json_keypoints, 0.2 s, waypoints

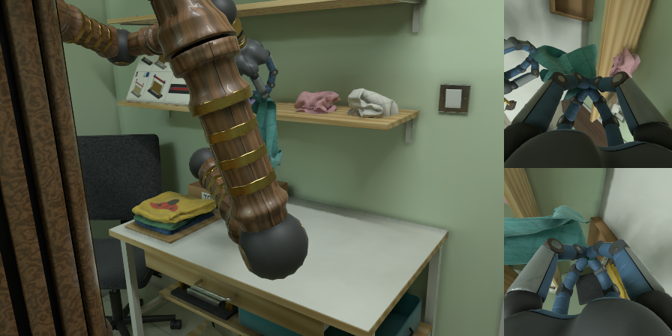R 623 55 245, 91 24 -34, -41 62 -67, 5, tips 0 -13 173, 10 -2 171, -1 11 171, -11 1 171. L 663 27 479, 64 5 -77, 48 75 45, 5, tips 0 13 175, 10 4 173, -2 -11 174, -12 -1 174. Base. Camera -357 -725 617, 76 59 -28, 61 -79 -4
{"right": {"points": [514.4, 25.4, 285.1, 628.7, 47.0, 252.8, 618.3, 62.5, 236.2], "thumb": [0.0, -13.2, 172.7], "index": [9.9, -2.4, 171.2], "middle": [-1.2, 11.3, 171.3], "ring": [-10.5, 0.6, 171.0]}, "left": {"points": [586.1, 21.4, 570.8, 669.1, 36.6, 484.5, 657.1, 18.2, 473.3], "thumb": [0.0, 13.4, 175.4], "index": [10.1, 3.7, 173.0], "middle": [-1.6, -10.8, 173.8], "ring": [-11.8, -1.4, 174.3]}, "base": [0.0, 0.0, 0.000]}

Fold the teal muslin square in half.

{"right": {"points": [514.4, 25.4, 285.1, 627.6, 48.6, 251.2, 619.3, 61.0, 237.9], "thumb": [0.0, -1.2, 165.7], "index": [-7.1, -0.3, 160.0], "middle": [-0.2, -6.7, 159.3], "ring": [7.4, -0.3, 159.8]}, "left": {"points": [586.0, 21.3, 570.9, 667.9, 34.9, 483.6, 658.2, 19.9, 474.5], "thumb": [0.0, -2.5, 165.1], "index": [-10.9, -0.2, 157.8], "middle": [0.3, 12.0, 157.6], "ring": [12.2, -0.4, 157.8]}}
